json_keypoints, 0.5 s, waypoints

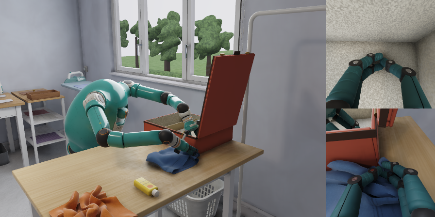R 674 -263 35, 44 69 -58, 84 -54 -1, 0, tips 0 -3 144, 12 10 145, -12 4 146. L 683 -127 25, 47 -29 -84, -54 -84 -1, 0, tips 0 7 144, 12 -3 146, -12 0 139. Base. Camera 909 -1606 624, -27 93 -25, 96 28 -1
{"right": {"points": [621.4, -345.7, 104.2, 665.5, -257.5, 35.1, 682.3, -268.4, 34.8], "thumb": [0.0, -3.1, 143.7], "index": [11.5, 10.1, 144.5], "middle": [-11.5, 3.8, 146.3]}, "left": {"points": [627.5, -92.4, 125.3, 677.9, -135.1, 24.6, 688.7, -118.3, 24.9], "thumb": [0.0, 6.7, 143.7], "index": [11.5, -2.8, 145.6], "middle": [-11.5, 0.0, 139.4]}, "base": [0.0, 0.0, 0.000]}

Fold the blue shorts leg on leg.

{"right": {"points": [623.2, -347.0, 102.8, 668.0, -258.4, 34.7, 684.8, -269.2, 34.6], "thumb": [0.0, 20.0, 128.6], "index": [11.5, -5.6, 136.7], "middle": [-11.5, -16.9, 134.3]}, "left": {"points": [625.7, -93.8, 104.9, 674.7, -135.6, 3.1, 685.5, -118.8, 3.3], "thumb": [0.0, -18.4, 128.6], "index": [11.5, 15.6, 135.5], "middle": [-11.5, 12.4, 137.3]}}
